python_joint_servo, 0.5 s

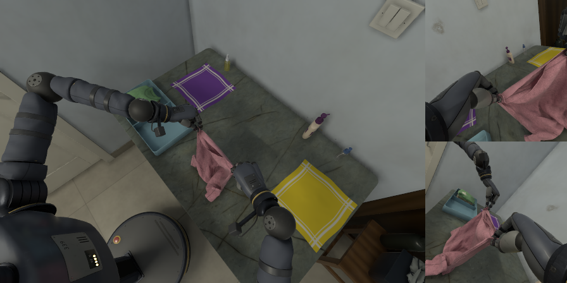R joints 77 47 -65 89 119 -53 -42, 589 -102 259, 14 43 -89, 26 85 45, 0, tips 14 41 125, 17 52 126, 6 45 62, -10 43 56, -22 41 51. L joints 108 48 -106 108 61 -43 70, 609 119 243, 20 -30 -93, -95 17 -25, 0, tips 14 -45 125, 16 -57 127, 6 -45 63, -10 -43 56, -22 -42 51. Torso joints 603. Base. Camera 422 -203 876, 27 34 -90, 76 -65 -2
right.servo_j([1.343, 0.817, -1.128, 1.558, 2.075, -0.925, -0.734])
right.gripper.move(0.000)
right.move_thumb(0.014, 0.041, 0.125)
right.move_index(0.017, 0.052, 0.126)
right.move_middle(0.006, 0.045, 0.062)
right.move_ring(-0.010, 0.043, 0.056)
right.move_little(-0.022, 0.041, 0.051)
left.servo_j([1.893, 0.846, -1.849, 1.894, 1.068, -0.752, 1.227])
left.gripper.move(0.000)
left.move_thumb(0.014, -0.045, 0.125)
left.move_index(0.016, -0.057, 0.127)
left.move_middle(0.006, -0.045, 0.063)
left.move_ring(-0.010, -0.043, 0.056)
left.move_little(-0.022, -0.042, 0.051)
torso.move(0.603)
base.move(0.000, 0.000, 0.000)

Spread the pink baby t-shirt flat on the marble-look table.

right.servo_j([1.483, 0.900, -1.137, 1.700, 2.109, -0.969, -0.574])
right.move_thumb(0.021, 0.084, 0.098)
right.move_index(0.026, 0.009, 0.097)
right.move_middle(0.006, 0.045, 0.063)
right.move_little(-0.021, 0.041, 0.052)
left.servo_j([2.034, 0.924, -1.809, 1.956, 1.389, -0.794, 1.024])
left.move_thumb(0.021, -0.091, 0.098)
left.move_index(0.026, -0.011, 0.097)
left.move_middle(0.006, -0.044, 0.063)
left.move_ring(-0.011, -0.043, 0.055)
